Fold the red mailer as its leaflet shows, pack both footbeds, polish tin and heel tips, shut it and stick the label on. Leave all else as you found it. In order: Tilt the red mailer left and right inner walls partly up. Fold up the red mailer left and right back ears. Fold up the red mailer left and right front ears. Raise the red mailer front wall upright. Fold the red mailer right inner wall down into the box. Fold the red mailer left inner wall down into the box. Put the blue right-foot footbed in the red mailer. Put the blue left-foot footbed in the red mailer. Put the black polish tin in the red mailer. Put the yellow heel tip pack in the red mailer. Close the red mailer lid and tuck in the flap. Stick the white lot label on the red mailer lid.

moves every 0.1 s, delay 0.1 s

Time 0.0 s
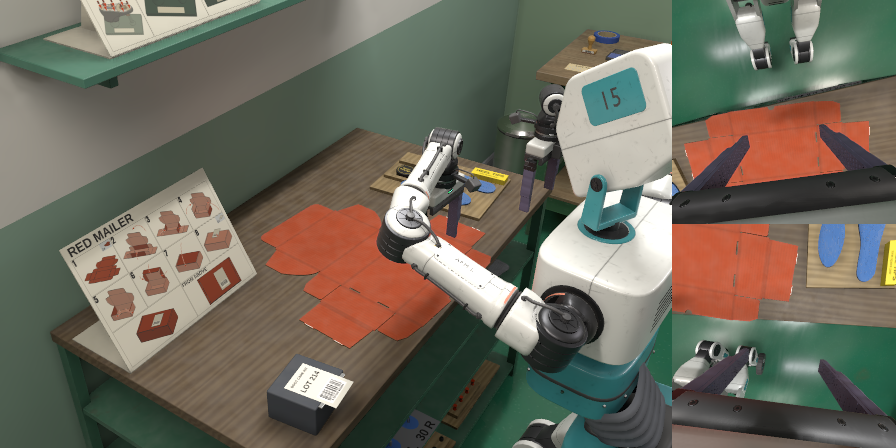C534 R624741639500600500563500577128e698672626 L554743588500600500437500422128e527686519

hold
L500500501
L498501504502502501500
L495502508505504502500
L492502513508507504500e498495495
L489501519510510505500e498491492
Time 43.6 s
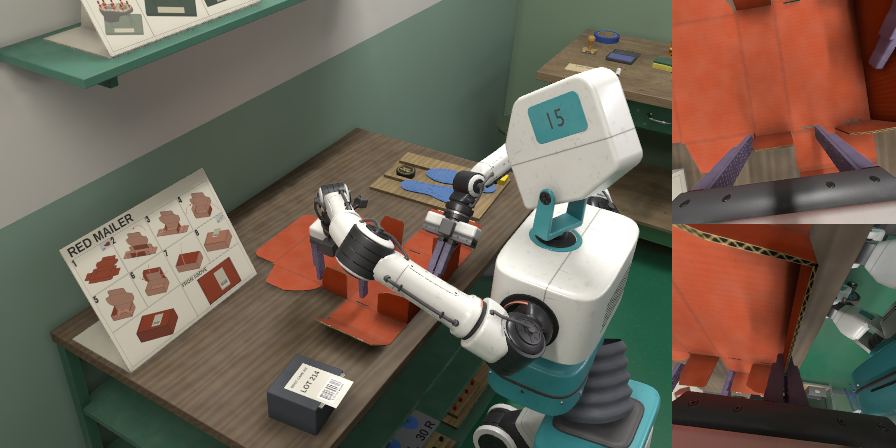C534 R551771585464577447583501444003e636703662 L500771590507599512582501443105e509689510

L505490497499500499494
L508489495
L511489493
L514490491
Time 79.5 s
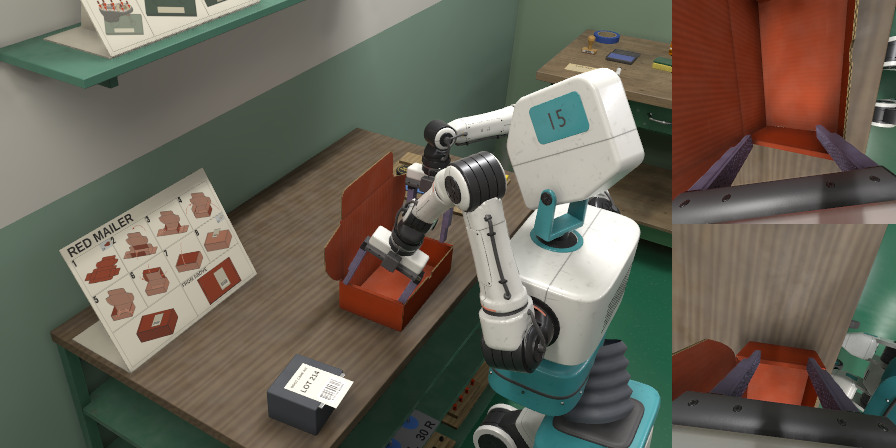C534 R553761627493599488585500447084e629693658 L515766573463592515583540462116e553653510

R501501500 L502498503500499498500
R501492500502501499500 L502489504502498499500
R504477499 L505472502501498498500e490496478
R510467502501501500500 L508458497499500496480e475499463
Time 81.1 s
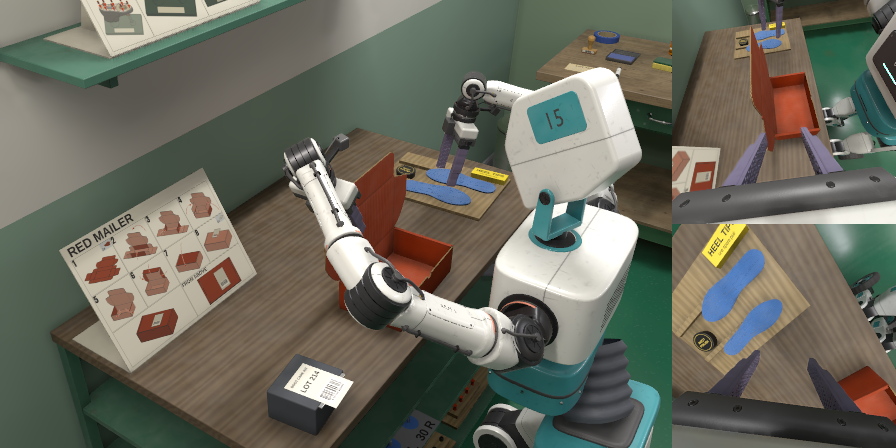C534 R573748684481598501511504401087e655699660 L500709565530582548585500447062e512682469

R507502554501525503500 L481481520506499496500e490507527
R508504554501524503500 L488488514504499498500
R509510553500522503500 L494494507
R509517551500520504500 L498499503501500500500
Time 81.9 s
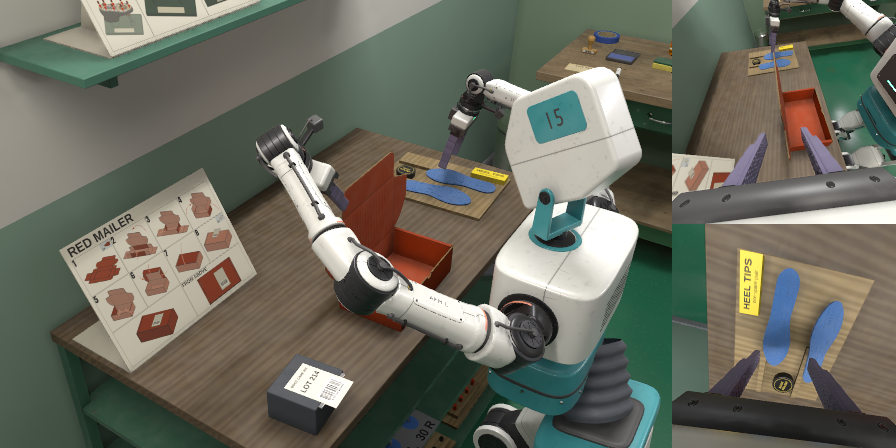C534 R581760726477596512452500412087e647703662 L493702573534577555585500447062e508685481

R502507508
hold
hold
hold
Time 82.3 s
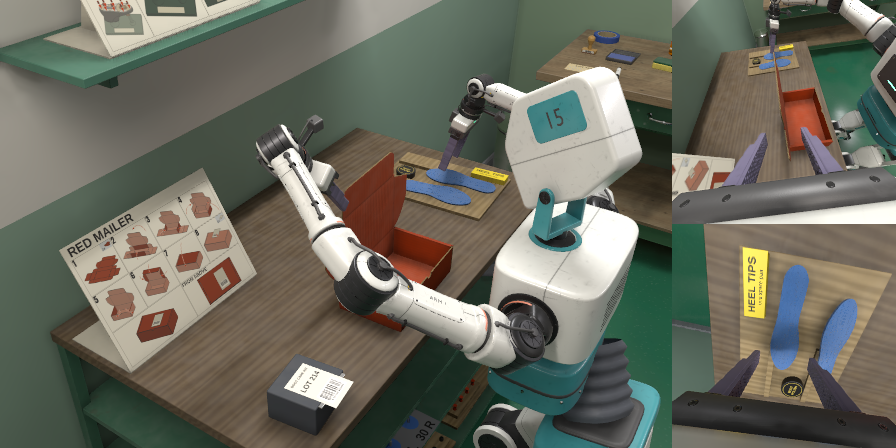C534 R582763729476596514450500414087e646705663 L493702573534577555585500447062e508685481

hold
hold
L501500499
hold
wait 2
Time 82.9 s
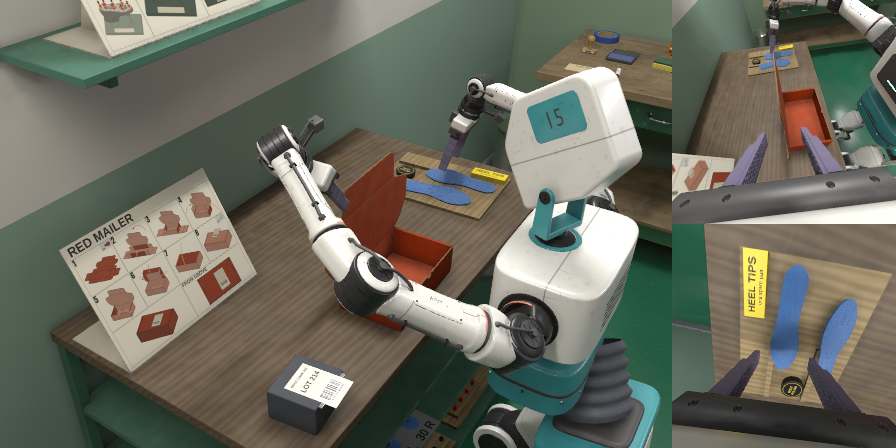C534 R582763729477596514450500414087e646705663 L493702573534577555585500447062e508685481

R499510501500500501497
R499520501500500501497
R500528501
R500530500500501500500
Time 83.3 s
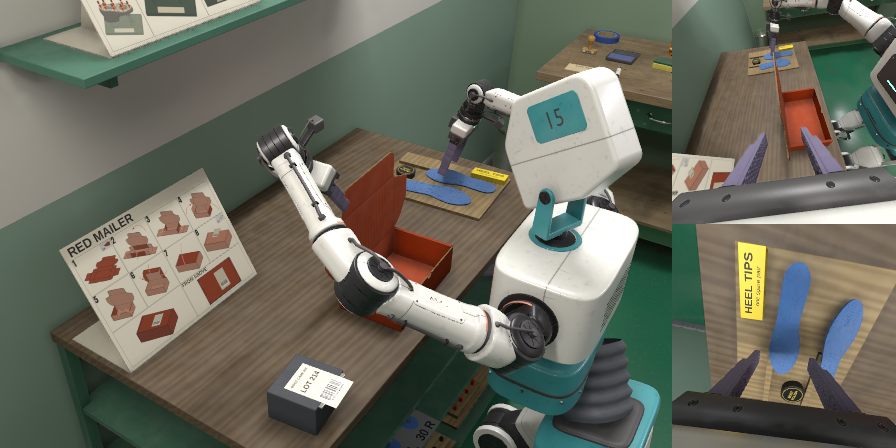C534 R582769729476596514450500414087e647707663 L493702573534577555585500447062e508685481

R500524500500501500497
R500515500
R500506500500500500496
hold
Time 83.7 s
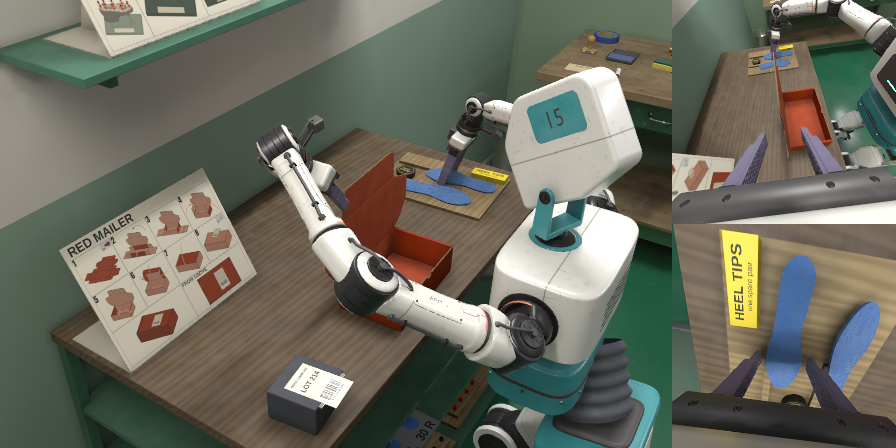C534 R582777730476596514449500414077e648710664 L493702572534577555585500447062e508685481

R500503499499500500497
hold
R500503500500500500497
hold
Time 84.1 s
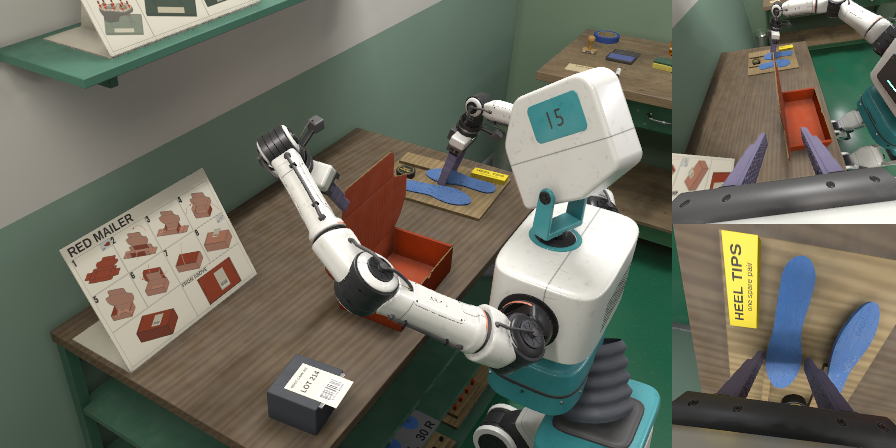C534 R581777730476596514449500414071e648710664 L494702572534577555585500447062e508685481

R500503500499500500497
hold
R500503499500500500497
hold
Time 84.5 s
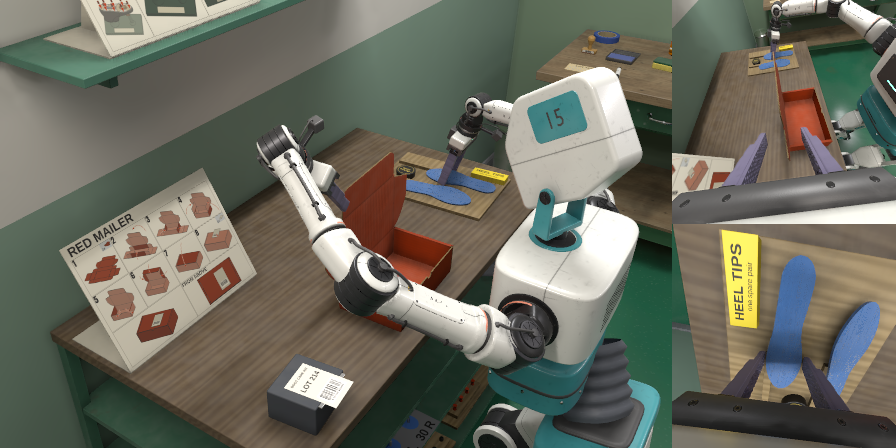C534 R581777730476596514449500414066e648710664 L493702572534577555585500447062e508685481

R500503499499499500497
hold
hold
R499497499
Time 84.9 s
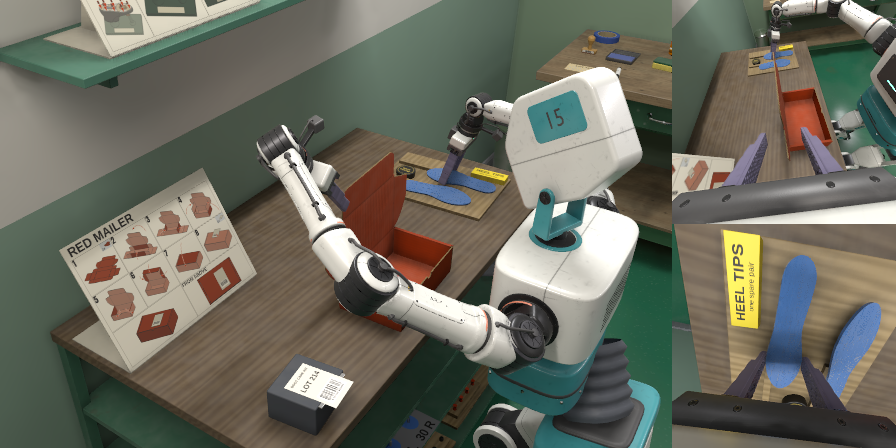C534 R582777730476596514449500414063e648710664 L493702572534577555585500447062e508685481

R500490499
R499476499
R499463499
R500454500
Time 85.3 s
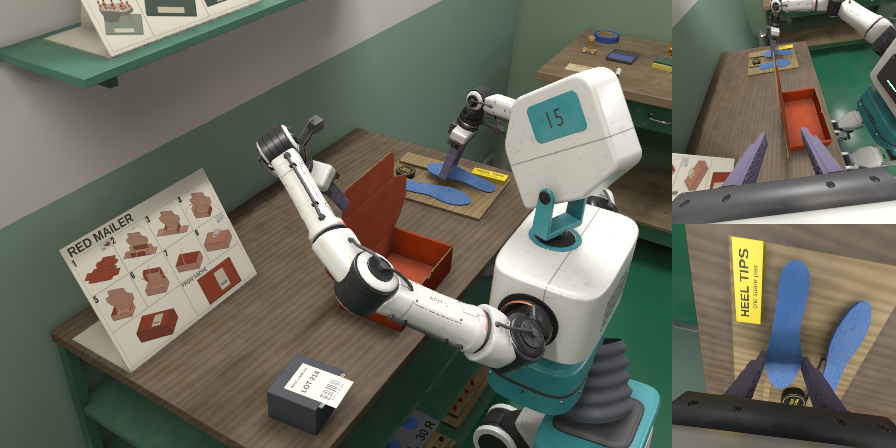C534 R581770729476596514449499414063e647709664 L493702573534577555585500447062e508685481

R501452500
R500460500
R500471500
R500485500
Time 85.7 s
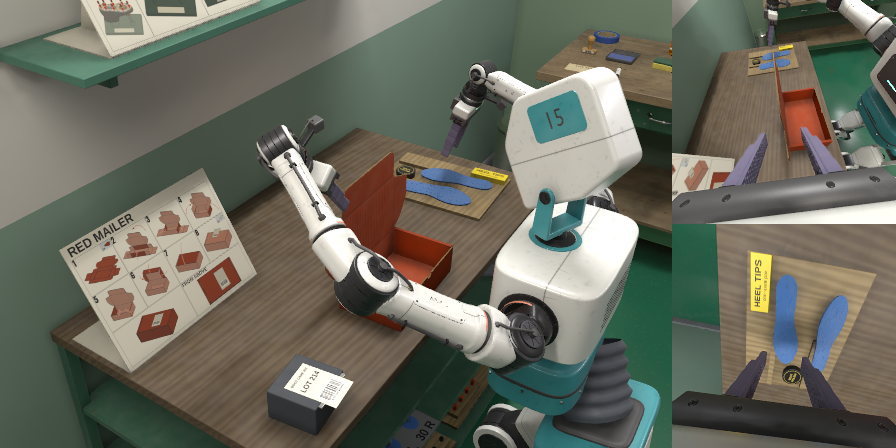C534 R582752729475596514449499414062e644702662 L493702573534577555585500447062e508685481

hold
hold
hold
R503508498500500500527
R505516497
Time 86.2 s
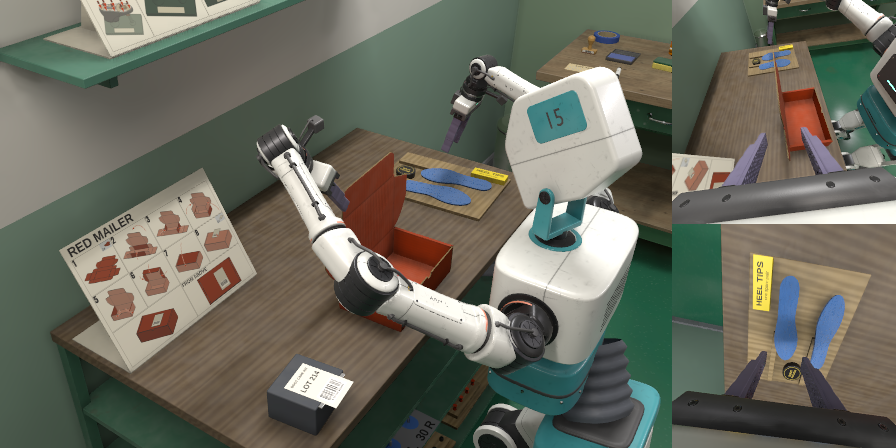C534 R582749729476596514449499414062e642701662 L493702573534577555585500447062e508685481

R503525499
R498530501
R497525502
R497516502
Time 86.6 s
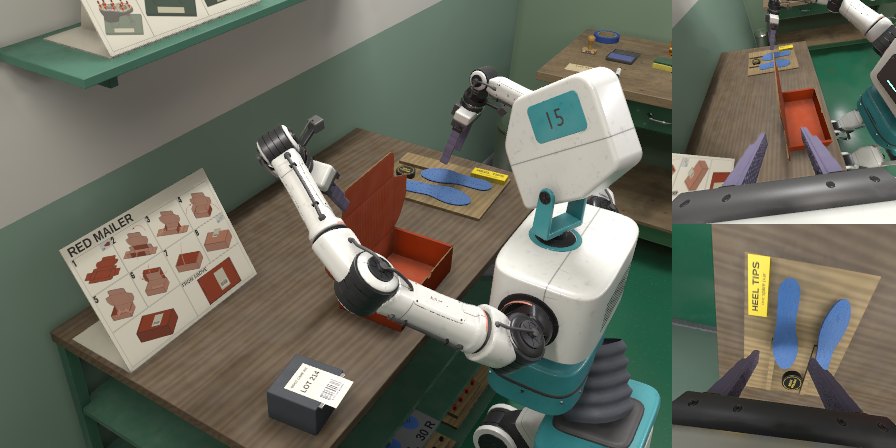C534 R582759729476596514449499414089e647705663 L493702573534577555585500447062e508685481

R498507501
hold
hold
hold
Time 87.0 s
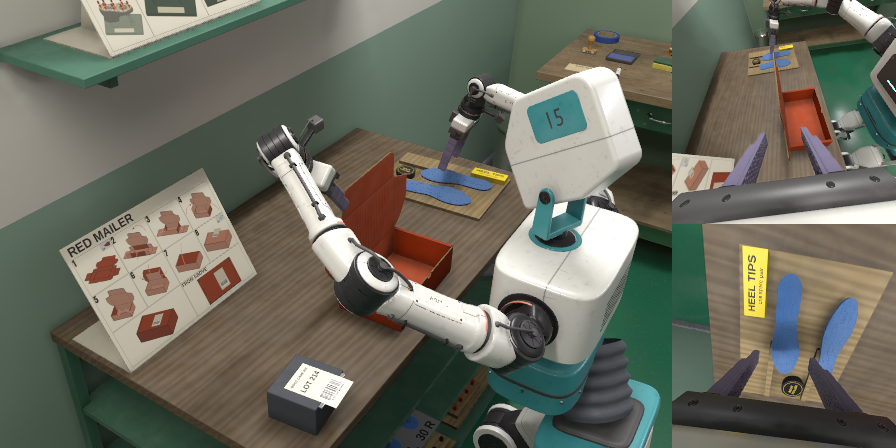C534 R582763729476596514449499414089e646706663 L493702573534577555585500447062e508685481

R497505501500498500500
R493511502500495500497
R491518502500494500500
R491523502500495500500
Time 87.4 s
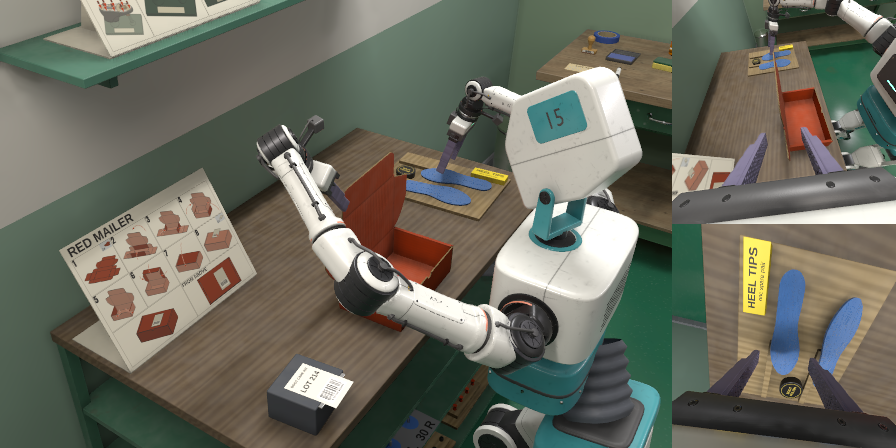C534 R580767730475596512454499411089e644707664 L493702573534577555585500447062e508685481

R495524502501497500500
R498522501
R500515500500499500497
R500509500
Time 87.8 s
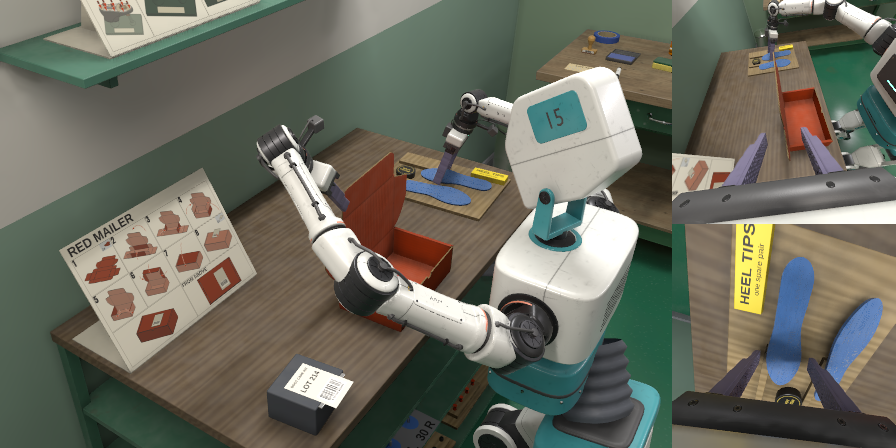C534 R578776730475596512457500410083e642711664 L493702573534577555585500447062e508685481

R500504500500500500497
hold
R500503500500500500497
hold
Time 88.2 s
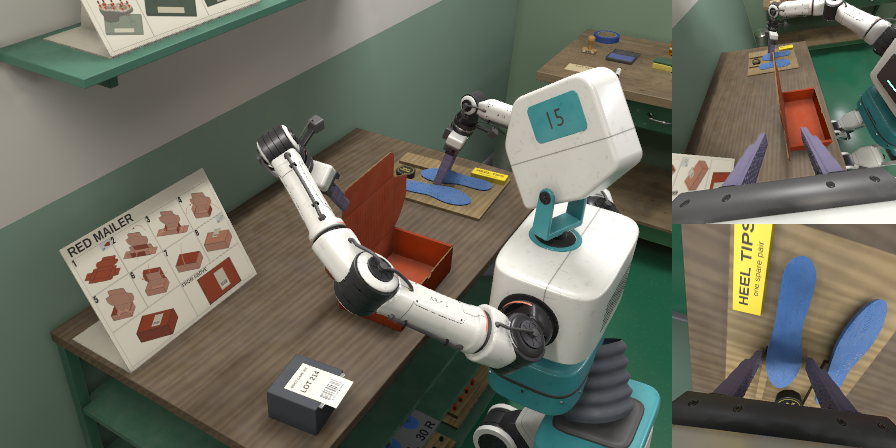C534 R578777731475596512458500409078e642712665 L494702572534577555585500447062e508685481

R500503500500500500497
hold
R500503499499500500497
hold
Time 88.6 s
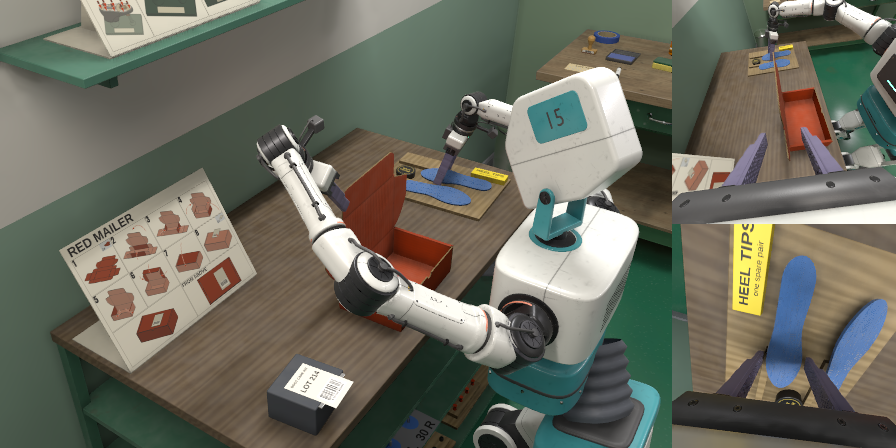C534 R578777731474596512457500409074e643712665 L493702572534577555585500447062e508685481

R500503499500500500497
hold
R500503499499500500497
hold
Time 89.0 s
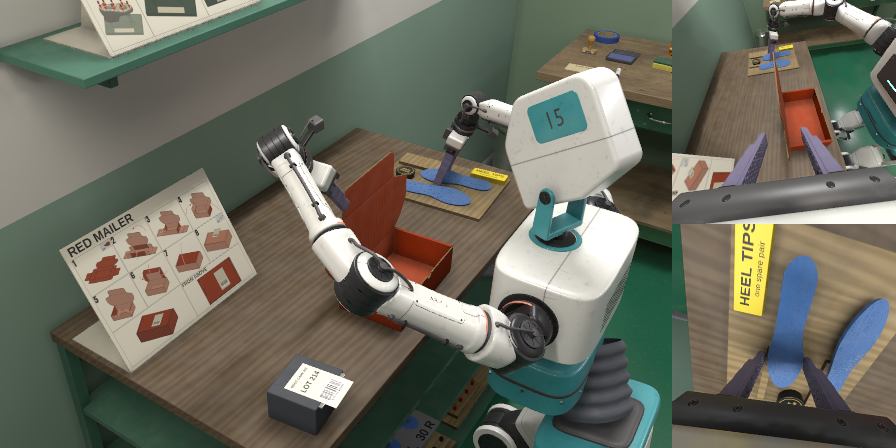C534 R578777731474596512457500410069e643712665 L493702572534577555585500447062e508685481

R500503498499500499497
hold
R500503498499500500497
hold
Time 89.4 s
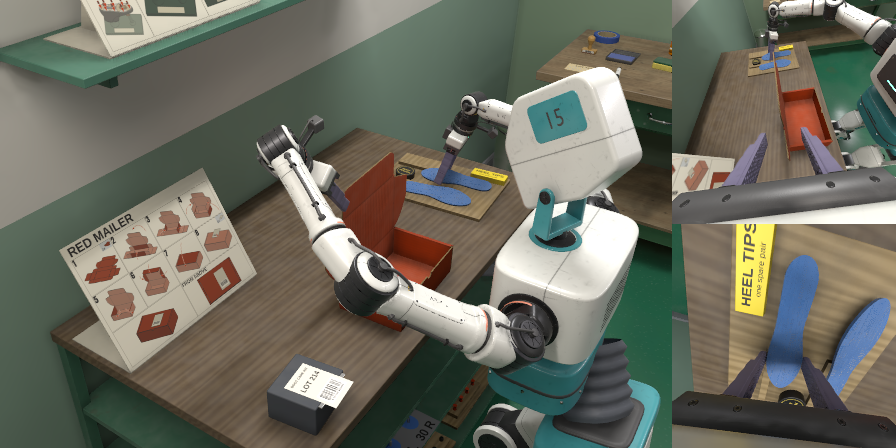C534 R578777731475596512457500410063e643712665 L493702572534577555585500447062e508685481

hold
R500497499
R500490499
R499476499
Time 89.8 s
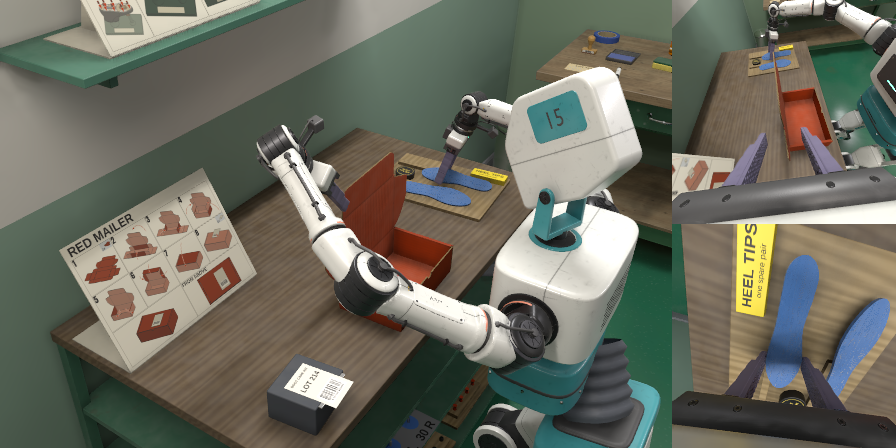C534 R578776731475596512457500410063e643712665 L493702573534577555585500447062e508685481

R500464499e494483497
R500455500
R500451500
R500459500
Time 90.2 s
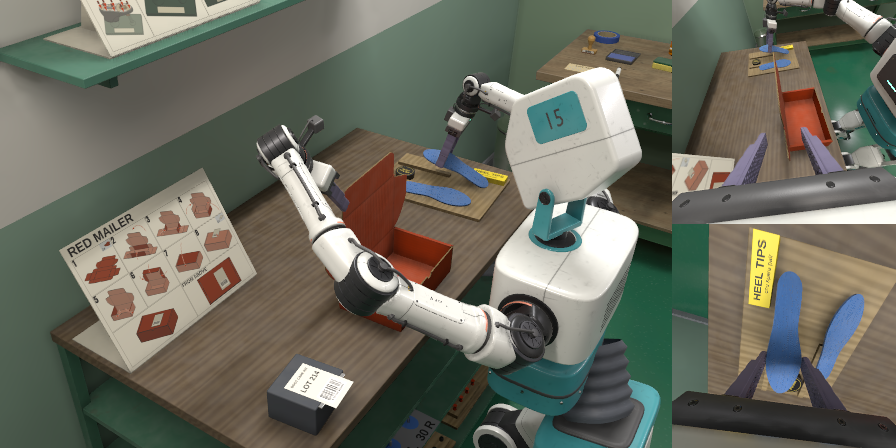C534 R578760731474596512457499410062e640706663 L493702573534577555585500447062e508685481

R501471500
R500486500
hold
R500500500
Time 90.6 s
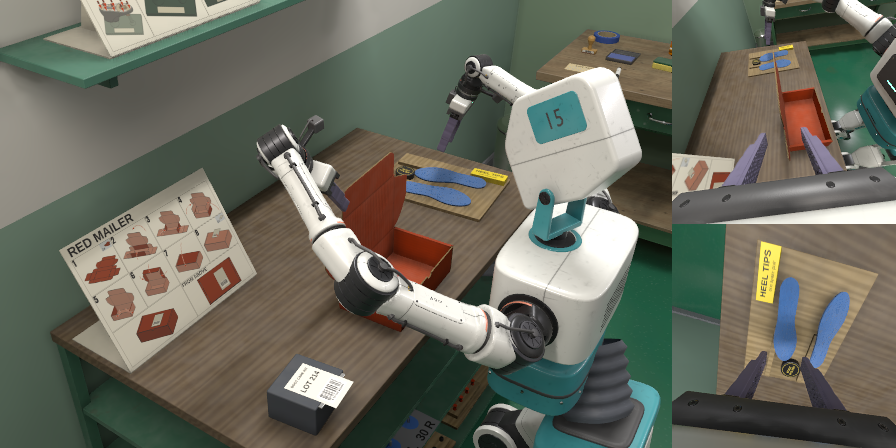C534 R578749730474596511457499410062e636701662 L493702573534577555585500447062e508685481

hold
R502501500500500500526
R507505498500502500500
R513511496500505500527
R511523496500506500500
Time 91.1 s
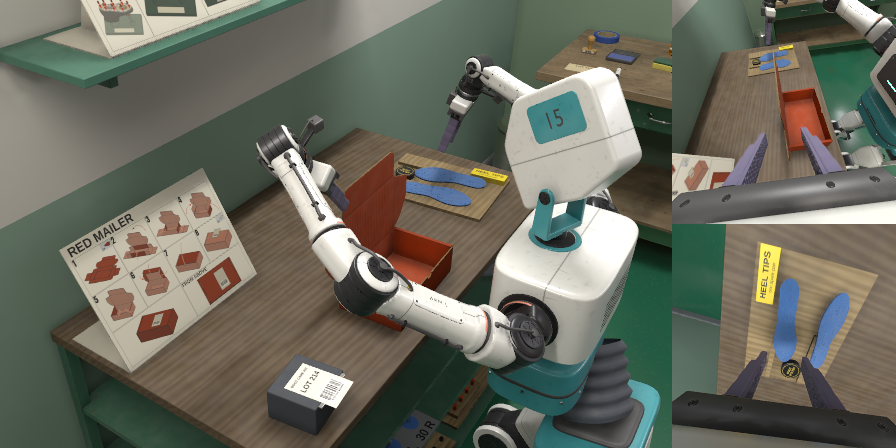C534 R579750730475596512456499410062e638701662 L493702573534577555585500447062e508685481

R506532498500505500500
R501529500500503500500
R498518502
R498508501
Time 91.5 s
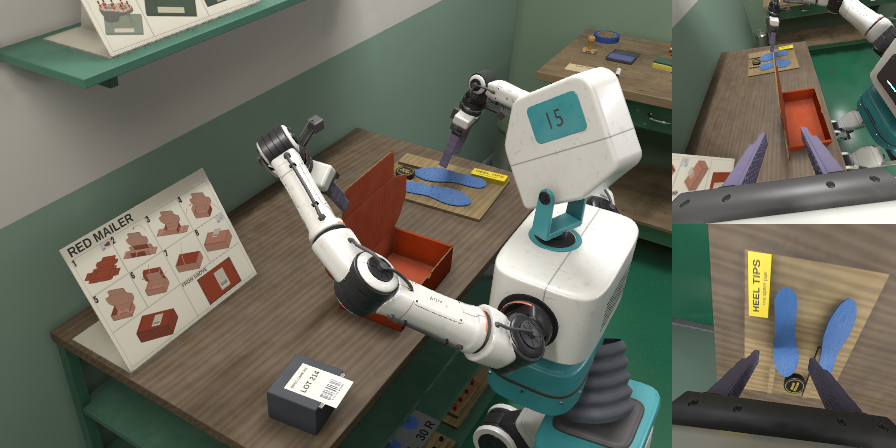C534 R582761729476596514450500414089e647706663 L493702573534577555585500447062e508685481

hold
hold
hold
R494503502501497502500
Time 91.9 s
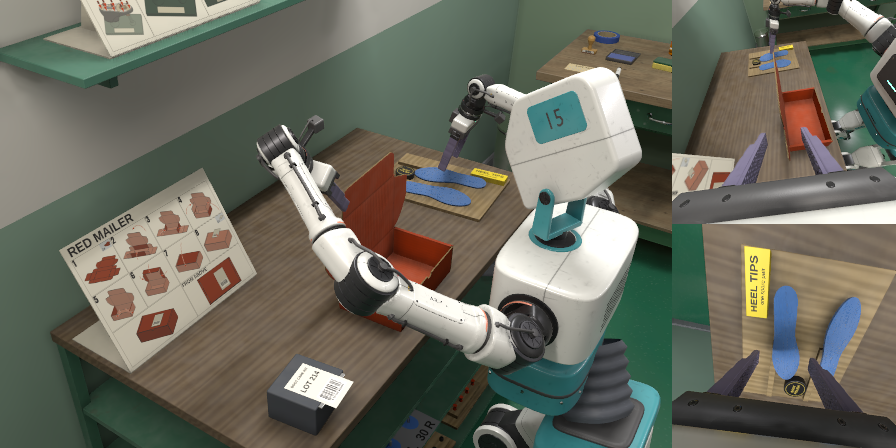C534 R582763729475596514450500414089e647706663 L493702573534577555585500447062e508685481

R488507505503493505497
R483514506504490508500
R481520506504489509500
R487524505503492506500
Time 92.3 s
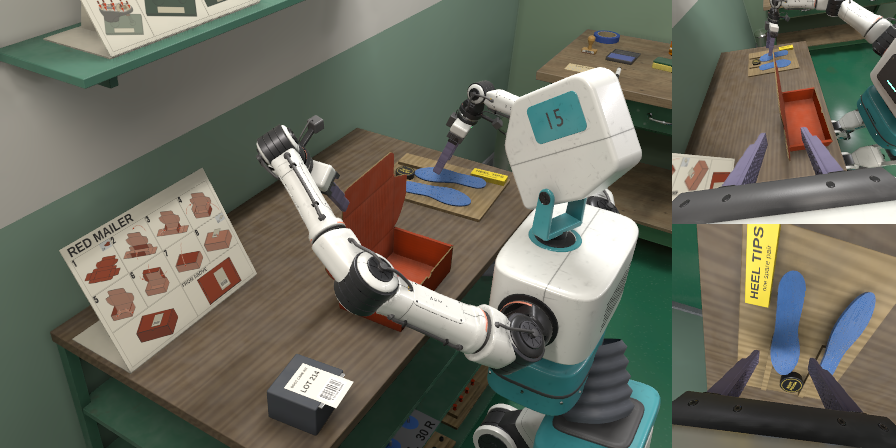C534 R576768731466593515460500408087e647709664 L493702573534577555585500447062e508685481

R494524502501497503497
R499518500
R500511500500500500497
R500505500
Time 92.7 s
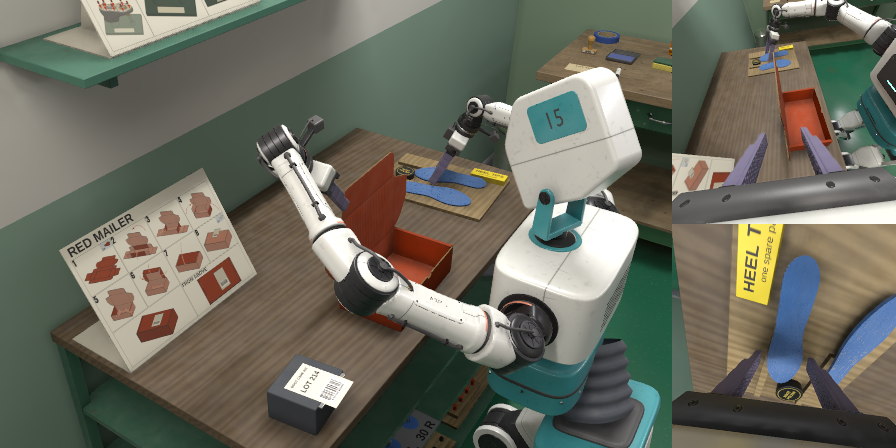C534 R574777732462591514464500407080e647714665 L493702573534577555585500447062e508685481

R500503500500500500497
hold
R501503500500500500497
hold
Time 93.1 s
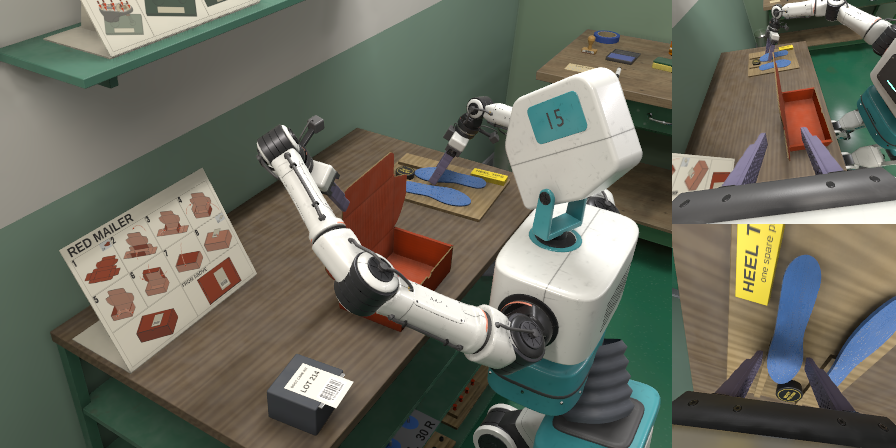C534 R573777732461591515464500407075e647714665 L494702572534577555585500447062e508685481

R501503500499500499497
hold
R500503499500500500497
R500503499500500500500
